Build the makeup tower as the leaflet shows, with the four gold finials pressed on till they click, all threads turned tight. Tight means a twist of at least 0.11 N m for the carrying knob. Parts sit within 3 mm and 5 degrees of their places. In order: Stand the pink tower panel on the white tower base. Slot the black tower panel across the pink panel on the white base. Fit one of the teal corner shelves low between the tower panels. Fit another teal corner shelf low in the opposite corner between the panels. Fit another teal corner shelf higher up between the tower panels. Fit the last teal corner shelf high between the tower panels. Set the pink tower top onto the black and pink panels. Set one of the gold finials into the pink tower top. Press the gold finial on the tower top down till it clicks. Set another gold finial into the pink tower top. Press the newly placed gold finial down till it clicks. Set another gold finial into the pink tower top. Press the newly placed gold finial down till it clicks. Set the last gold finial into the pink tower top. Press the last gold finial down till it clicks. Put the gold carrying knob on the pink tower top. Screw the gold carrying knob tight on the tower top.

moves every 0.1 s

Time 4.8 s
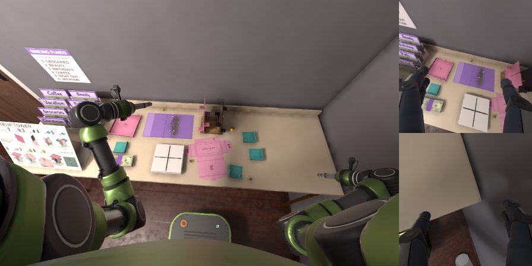C560 R663696306540589524590467471126t500425646i512574647m488574647e578652253 L430645372493571570600500510126t500575645i512426647m488426647e443654264

hold
hold
hold
R487497507502499499500t500503500i500497500m500497500
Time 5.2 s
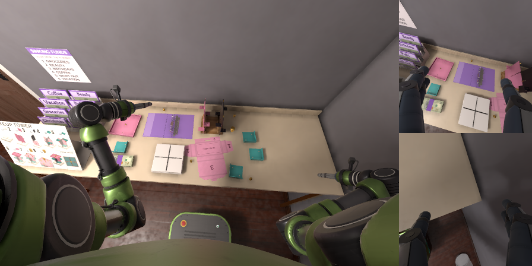C560 R663696306540588524590467471126t500425646i512574647m488574647e579652253 L430645372493571570600500510126t500575645i512426647m488426647e443654265

R472494515503498497500t500509503i500493502m500493502
R454490524505497495500t500503500i500497500m500497500
R442487531507496494500t500507499i500493499m500493499
R434486535508495494500t500505501i500497501m500497501
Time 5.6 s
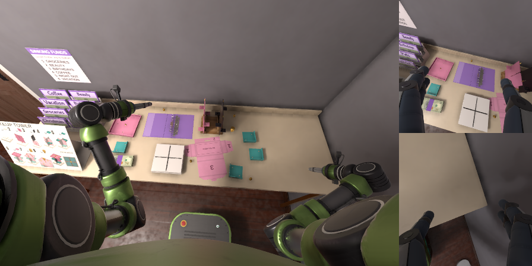C560 R649693315544585530589464472116t500433646i512566647m488566647e569654250 L430645372493571570599500510126t500575645i512426647m488426647e443654265

R431486537509495494500t500518503i500487503m500487503
R431488538509494495500t500503499i500496499m500496499
R431490538509494496500t500505497i500493498m500493498
R432492538508493498500t500503497i500495497m500495497
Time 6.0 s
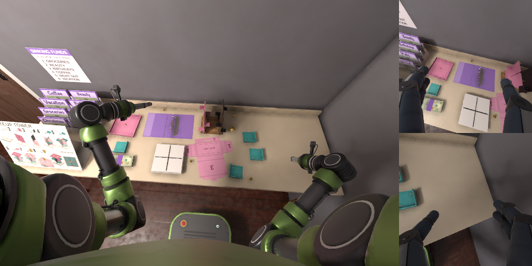C560 R627689328547579540588461474099t500441646i512558647m488558647e557655243 L430645372493571570599500510126t500575645i512426647m488426647e443654265

R431494538508492499500t500508499i500491499m500491499
R431495539508492501500t500511500i500489500m500489500
R431497539508491502500t500511501
R431499539507491503500t500502500i500497500m500497500
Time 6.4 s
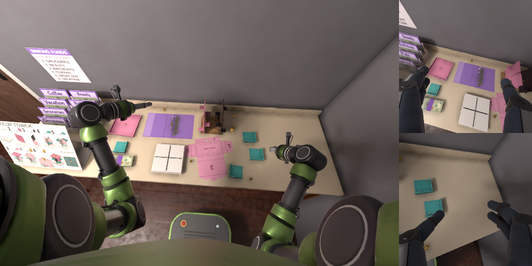C560 R604687342543575551590463478077t500453646i512547647m488547647e554654236 L430645372493571570599500510126t500575645i512426647m488426647e443654265

R431500539507491503500t500507500i500492500m500492500
R431500539507492504500t500504500i500490500m500490500
R431500540507492505500t500508500i500488500m500488500
R431500540506492506500t500504500i500497500m500497500
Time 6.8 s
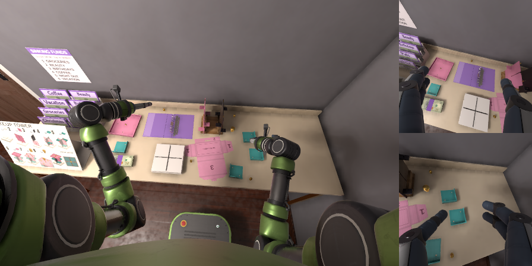C560 R581687355535572559593468484062t500459646i512537647m488537647e556654236 L430645372493571570599500510126t500575645i512426647m488426647e443654265

R431500540506493506500t500516497i500490498m500490498
R431500540506493507500t500505500i500495500m500495500
R431500540506494507500t500505500i500495500m500495500
R431500540505495508500i500499501m500499501
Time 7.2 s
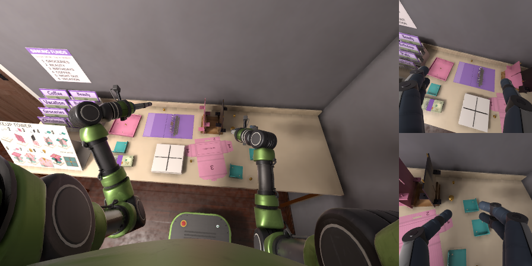C560 R558687368526571566596476489048t500467645i512532646m488532646e558655243 L430645372493571570599500510126t500575645i512426647m488426647e443654264

R431500540504496508500t500511498i500493499m500493499
R431500541503496508500t500503500i500497500m500497500
R432499541503497508500t500512497i500491498m500491498
R432499541502498509500t500523492i500481495m500481495
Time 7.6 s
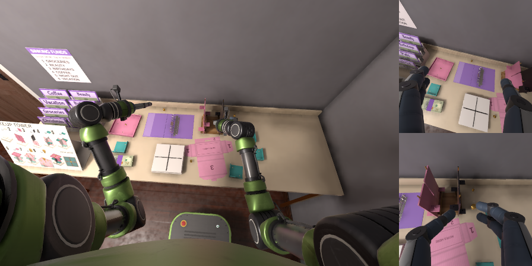C560 R535688382517570569598484491032t500476644i512525645m488525645e557654255 L430645372493571570599500510126t500575645i512426647m488426647e443654264

R432499541502498509500t500498501i500501501m500501501
R432501540501498509500t500490503i500506502m500506502
R437506537501499508500
R453518527501499506500
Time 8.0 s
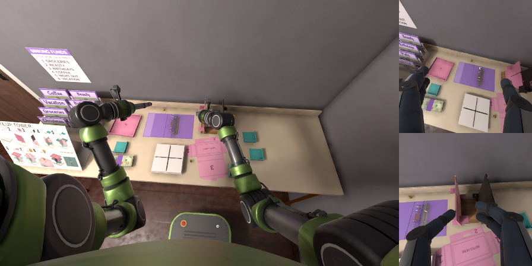C560 R513689395510570570600494492038t500472645i512527646m488527646e551651270 L430645371493571570599500510126t500575645i512426647m488426647e443654264

R473528516501500504500
R489525506
hold
hold
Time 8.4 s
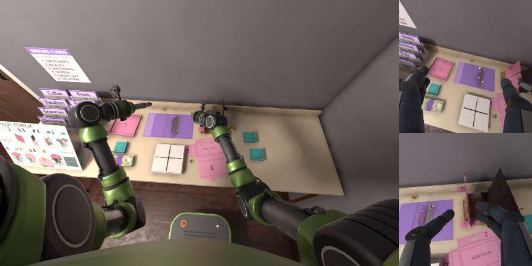C560 R508696398508570571600496492040t500471645i512528647m488528647e548649275 L430645371493571570600500510126t500575645i512426647m488426647e444654264

hold
hold
R501500499
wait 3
R501499499
hold
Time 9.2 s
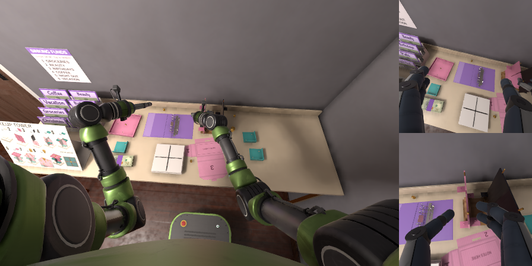C560 R508696398508570571600496492040t500471645i512528647m488528647e548649275 L430645371493571570600500510126t500575645i512426647m488426647e443654264

hold
hold
hold
R501498498
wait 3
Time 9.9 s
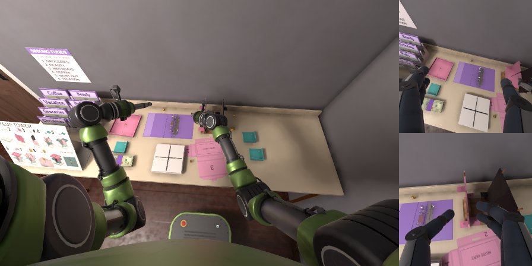C560 R508696398508570571600496492040t500471645i512528647m488528647e548649275 L430645371493571570600500510126t500575645i512426647m488426647e443654264

hold
R504508504t500501500
R506518509500500501500t500504500i500496500m500496500
R507526514t500504499i500497499m500497499
R505528515t500510497i500492498m500492498
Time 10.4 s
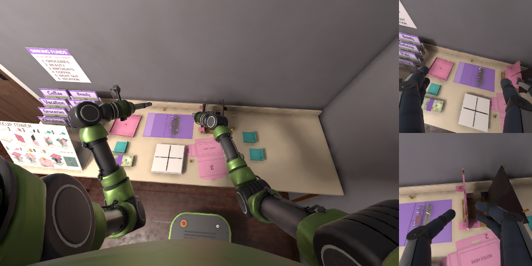C560 R510701401508570571600497492035t500474645i512525646m488525646e548648278 L430645371493571570600500510126t500575645i512426647m488426647e444654264

R504526513t500504500i500496500m500496500
R502522511t500503501i500497501m500497501
R502514506t500499501i500501501m500501501
Rt500510497i500492498m500492498
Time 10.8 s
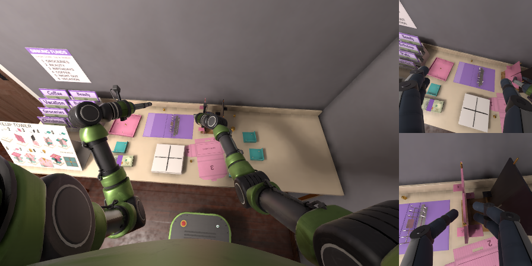C560 R510709405508570571600497492026t500478645i512522646m488522646e547645283 L430645371493571570600500510126t500575645i512426647m488426647e444654264

Rt500501500i500498500m500498500
Rt500506499i500495499m500495499
Rt500499502i500500501m500500501
Rt500502501i500497501m500497501
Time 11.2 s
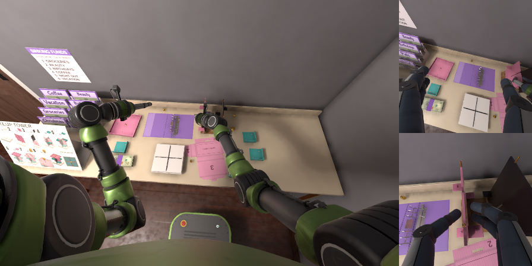C560 R511709405508570571600497492017t500483645i512517646m488517646e547645284 L430645371493571570600500510126t500575645i512426647m488426647e444654264

Rt500502501i500497501m500497501
Rt500504500i500496500m500496500
Rt500504500i500495500m500495500
Rt500504500i500495500m500495500
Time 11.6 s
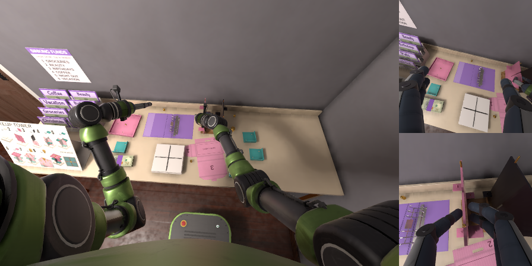C560 R511709405508570571600497492009t500487645i512513647m488513647e547645284 L430645371493571570600500510126t500575645i512426647m488426647e444654264

Rt500504500i500495500m500495500
Rt500504500i500495500m500495500
Rt500504500i500495500m500495500
Rt500499500i500495500m500495500
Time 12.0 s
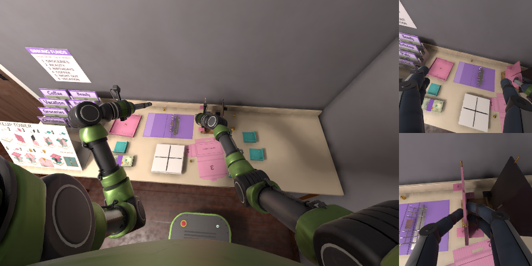C560 R510709405508570571600497492001t500490646i512509647m488509647e547645284 L430645371493571570600500510126t500575645i512426647m488426647e444654264

Rt500506498i500495498m500495498
Rt500516492i500489494m500489494
Rt500525485i500483490m500483490
Rt500524485i500482490m500482490
hold
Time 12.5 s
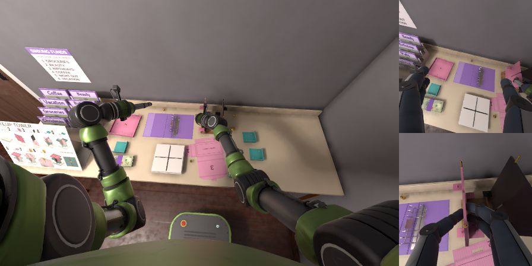C560 R511709405508570571600497492000t500492644i512507646m488507646e547645284 L430645371493571570600500510126t500575645i512426647m488426647e444654264

Rt500523487i500481491m500481491
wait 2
R500484499
R499470498500498500500
R493457490500492500500
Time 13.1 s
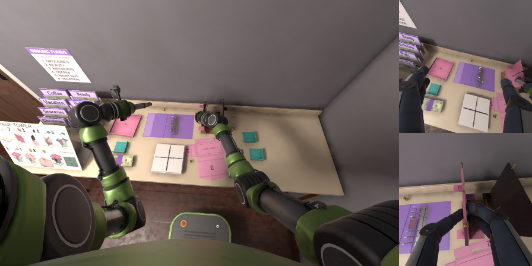C560 R510704405507570571600497493000t500492644i512507646m488507646e547645283 L430645371493571570600500510126t500575645i512426647m488426647e444654264

R486454479500484500500
R477461466500475500500
R470469457501467500500
R465477452501462500500
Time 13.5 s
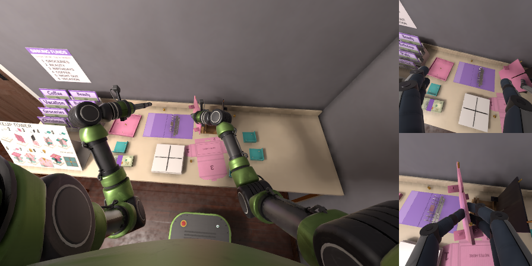C560 R502692394487570570598496521000t500493644i512508647m488507646e549648276 L430645371493571570600500510126t500575645i512426647m488426647e444654264

R463481450501460500500
R461484449501459501500
R461488449501459501500t500522488i500480490m500480490
R460496449501459501500
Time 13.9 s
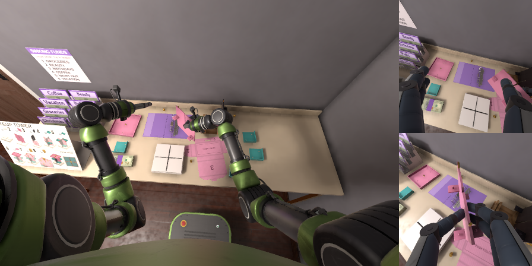C560 R488687378458570558578496562000t500493644i512507647m488507646e550650273 L430645371493571570600500510126t500575645i512426647m488426647e443654264

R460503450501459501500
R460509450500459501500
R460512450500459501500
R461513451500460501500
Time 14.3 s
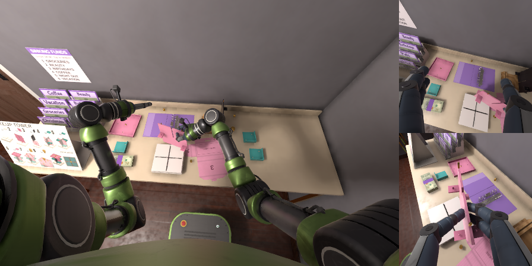C560 R475690361436569534542495590000t500493644i512507647m488507646e547648276 L430645371493571570600500510126t500575645i512426647m488426647e443654264

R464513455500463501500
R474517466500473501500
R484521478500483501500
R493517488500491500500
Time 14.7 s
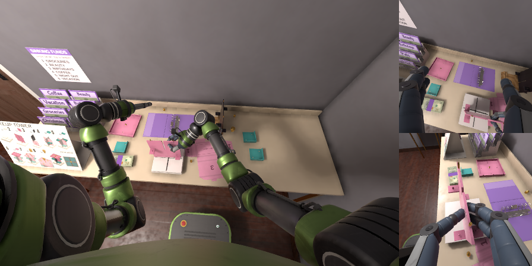C560 R466696350428568513514495599000t500493644i512508647m488507646e543645281 L430645371493571570600500510126t500575645i512426647m488426647e444654264

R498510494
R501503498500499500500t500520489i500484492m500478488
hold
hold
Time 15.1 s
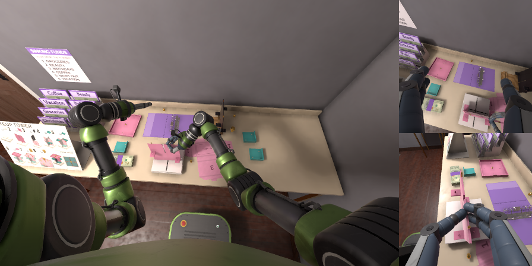C560 R465697350428568512512495599000t500494643i512505646m488508647e542645282 L430645372493571570600500510126t500575645i512426647m488426647e443654264

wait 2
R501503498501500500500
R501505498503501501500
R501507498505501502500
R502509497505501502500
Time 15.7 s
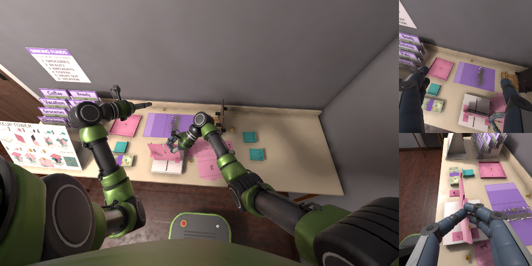C560 R465697350426566515512492599000t500494643i512505646m488508647e542646281 L430645372493571570600500510126t500575645i512426647m488426647e444654264

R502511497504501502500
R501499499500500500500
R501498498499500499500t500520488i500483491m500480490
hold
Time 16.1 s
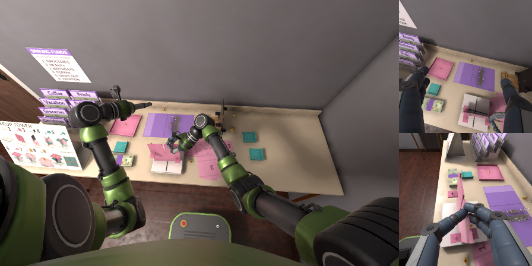C560 R465697350425564517513489599000t500495643i512505646m488508647e543646280 L430645372493571570600500510126t500575645i512426647m488426647e443654265

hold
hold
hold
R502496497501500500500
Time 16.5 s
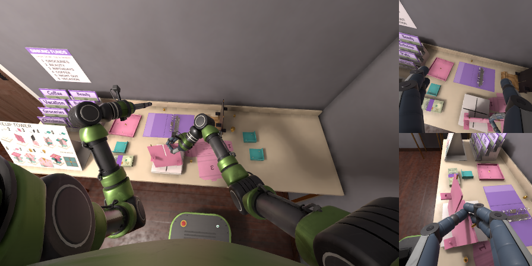C560 R465697350426565517513489599000t500496642i512505646m488508647e543646279 L430645371493571570600500510126t500575645i512426647m488426647e444654264

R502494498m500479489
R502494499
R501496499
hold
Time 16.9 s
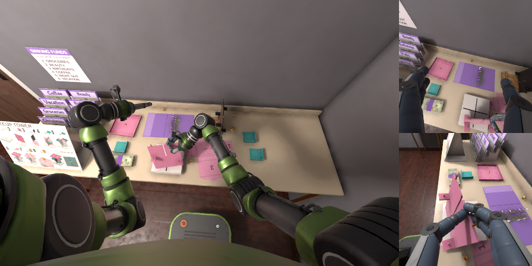C560 R465696350426565517513488599000t500496642i512505646m488508647e543647279 L430645371493571570600500510126t500575645i512426647m488426647e444654264

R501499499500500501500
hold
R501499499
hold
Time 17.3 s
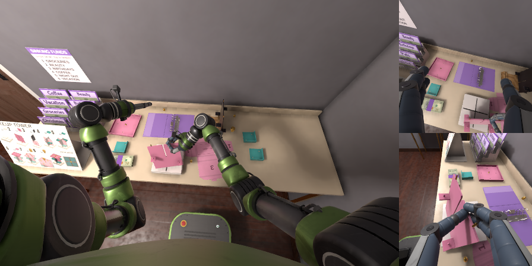C560 R465696350425564517513488599000t500496642i512505646m488508647e543647279 L430645371493571570600500510126t500575645i512426647m488426647e444654264

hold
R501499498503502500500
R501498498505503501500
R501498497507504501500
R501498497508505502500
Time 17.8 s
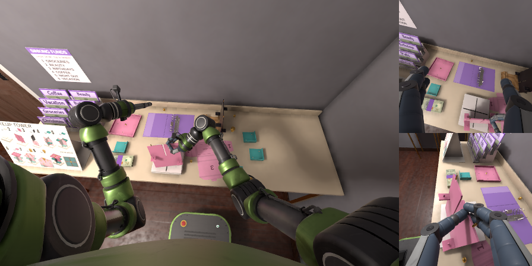C560 R465696350426563522515484598000t500496642i512505646m488508647e544648276 L430645371493571570600500510126t500575645i512426647m488426647e444654264

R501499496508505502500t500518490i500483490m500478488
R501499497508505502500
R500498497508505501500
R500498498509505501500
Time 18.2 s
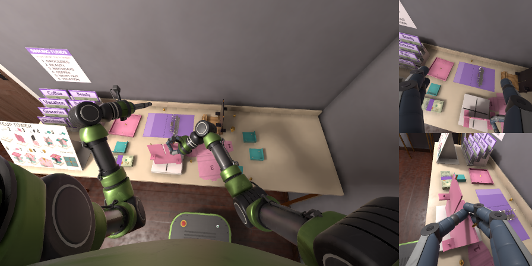C560 R465696349426560532521476595000t500496642i512505646m488508647e546650270 L430645371493571570600500510126t500575645i512426647m488426647e444654264

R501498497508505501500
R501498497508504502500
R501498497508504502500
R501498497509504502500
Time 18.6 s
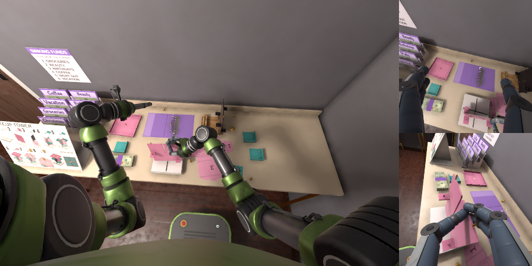C560 R465695349427555541526467591000t500496642i512505646m488508647e548652265 L430645372493571570600500510126t500575645i512426647m488426647e444654264

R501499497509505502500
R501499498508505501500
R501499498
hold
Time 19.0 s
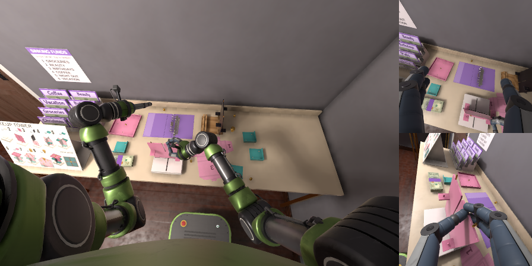C560 R465695349429550549531460586000t500496642i512505646m488508647e550653260 L430645372493571570600500510126t500575645i512426647m488426647e444654264

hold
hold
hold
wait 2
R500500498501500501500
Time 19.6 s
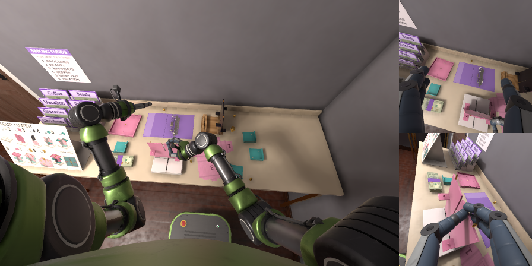C560 R465695349429550550532459586000t500496642i512505646m488508647e550653260 L430645372493571570600500510126t500575645i512426647m488426647e444654264

R500502497
R500504497502500501500t500517491m500477487
R500505497
R500505498
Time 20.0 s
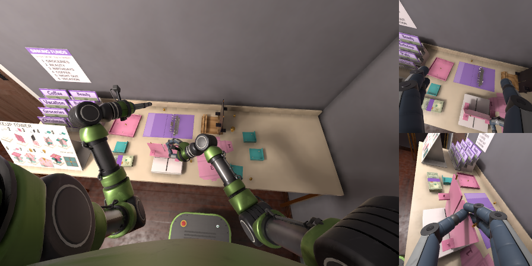C560 R465696348429549551532458585000t500496642i512505646m488508647e551653259 L430645372493571570600500510126t500575645i512426647m488426647e444654264

R500506498
R501506499
R501506499
R501505499
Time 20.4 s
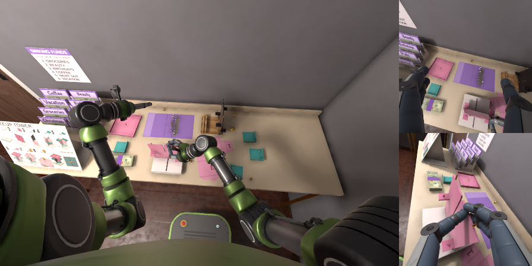C560 R465698348429549551532458585000t500496642i512505646m488508647e550653259 L430645372493571570600500510126t500575645i512426647m488426647e443654264

R501506499
R500499499
hold
R499497499
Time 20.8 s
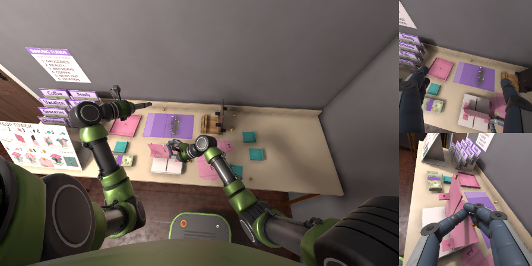C560 R465699348429549551532458585000t500496642i512505646m488508647e550653259 L430645372493571570600500510126t500575645i512426647m488426647e443654264

hold
hold
hold
hold
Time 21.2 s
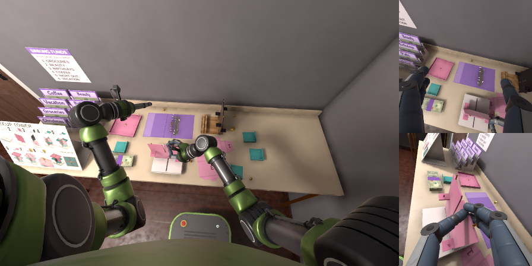C560 R465698348429549551532458585000t500496642i512505646m488508647e551653259 L430645372493571570600500510126t500575645i512426647m488426647e444654264

R500498499500500500500
R500499499500499499500
R500501499
R500504499
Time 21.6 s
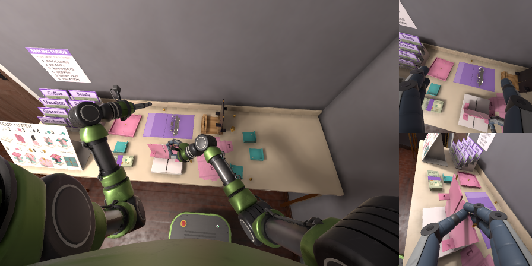C560 R465699348429550550531458585000t500496643i512505646m488508647e550653259 L430645372493571570600500510126t500575645i512426647m488426647e444654264

R501506499
R501506499
R501506498
R501504498
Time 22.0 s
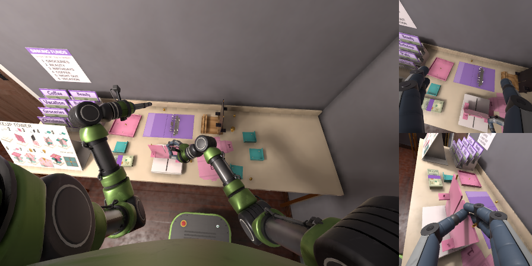C560 R465701348429549550531458585000t500496642i512505646m488508647e550653260 L430645372493571570600500510126t500575645i512426647m488426647e444654264

hold
R501499499
hold
hold
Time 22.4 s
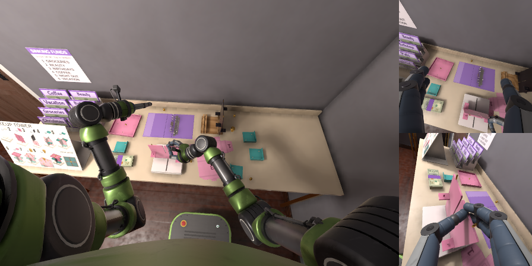C560 R465701348429550550531458585000t500496643i512505646m488508647e550653260 L430645372493571570600500510126t500575645i512426647m488426647e443654264

hold
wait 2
R500498498t500512494i500486493m500482491
R500497498t500504498i500495498m500494497
R500496499t500499500i500501500m500501500
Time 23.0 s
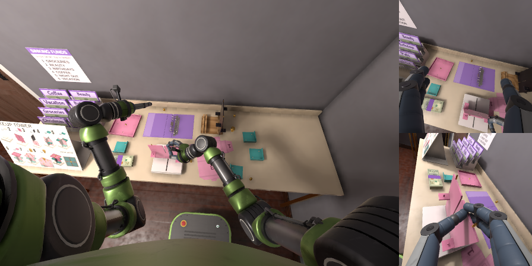C560 R465700348429550550531458585000t500495643i512505646m488509647e550653260 L430645372493571570600500510126t500575645i512426647m488426647e444654264

R501496499t500498500i500503500m500502500
R501497499t500497500i500504500m500503500
Rt500496500i500505500m500503499
Rt500485501i500514500m500513499
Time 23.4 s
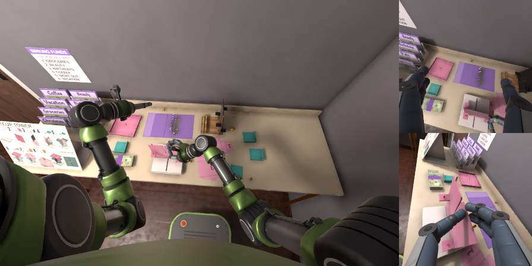C560 R465700348429550550531458585001t500492643i512508646m488512647e550653260 L430645372493571570600500510126t500575645i512426647m488426647e444654264

Rt500486502i500513501m500511500
Rt500489502m500508500
Ri500505501
Rt500498501
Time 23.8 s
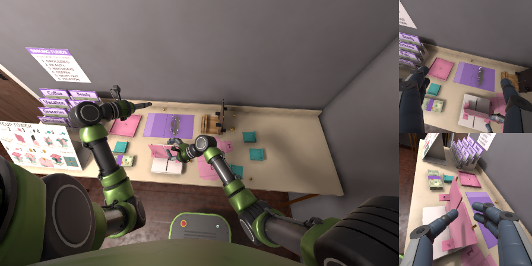C560 R465700348429550550531458585026t500478645i512521647m488522647e550653260 L430645372493571570600500510126t500575645i512426647m488426647e444654264

hold
R505493496i500501500 L496501494500499500500
R512481491 L488504485500497500500
R523471490499503500500t500499500i500501500 L477508474500494500500
R535465494497508501500i500501500 L468511464500491500500
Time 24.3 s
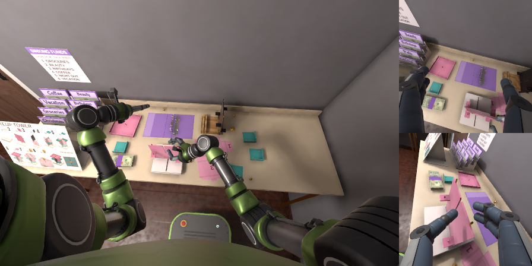C560 R468695346429550550531458585028t500477645i512522647m488522647e552654256 L426646368491571570599500513126t500575645i512426647m488426647e444654261

R546469506494516501500t500498500i500502500m500502500 L461513456500489500500
R554479523491524502500t500498500 L457514452500488500500
R558490537489531502500t500497500i500503500m500503500 L457515453500488500500
R560496546488535503500 L459515456500489501500
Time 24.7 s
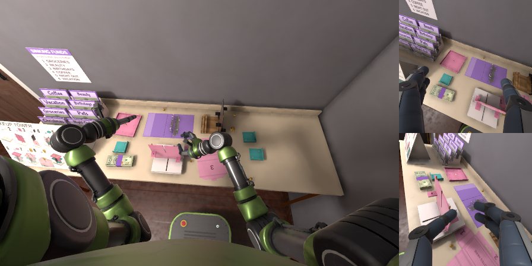C560 R484687353441554561551466579032t500475646i512524647m488524647e556654252 L412651354483571569597499525126t500575645i512426647m488426647e449655251

R561498548487536504500t500497500i500503500m500503500 L464514462500491501500
R561498549488536505500 L471511468500492501500
R561499548488536507500t500498500i500502500m500502500 L480507477500494500500
R561499548489536508500
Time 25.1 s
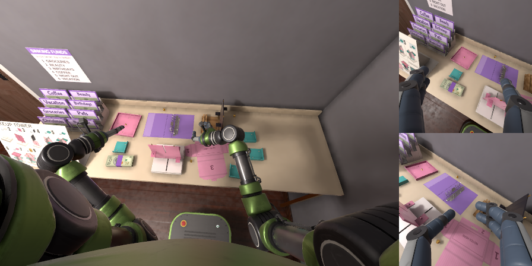C560 R505687369466561571580480556037t500472646i512527647m488527647e556654254 L401655343476570567594500534126t500575645i512426647m488426647e455654247

R561499548490536509500i500501500m500501500 L496500494
R561499548491536509500
R560500548492536510500
R559503547493535510500
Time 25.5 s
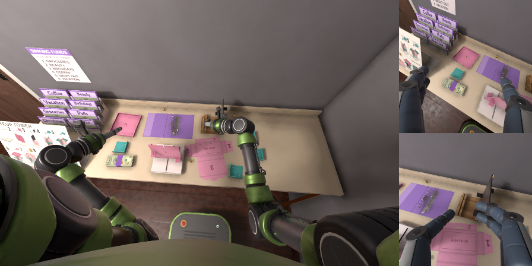C560 R525687385489567573598494520039t500471646i512527647m488527647e557653262 L400655342475570567594500535126t500575645i512426647m488426647e455654246

R549511539495530509500
R533524526497520506500
R517528512
hold
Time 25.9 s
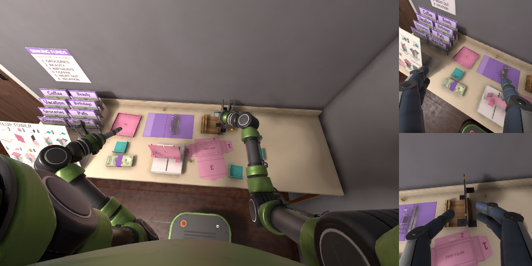C560 R539694396502571571600503494039t500471646i512527647m488528647e558651268 L400655341475570566594500535126t500575645i512426647m488426647e455654246

R502508500
R500502499500501500500
hold
hold
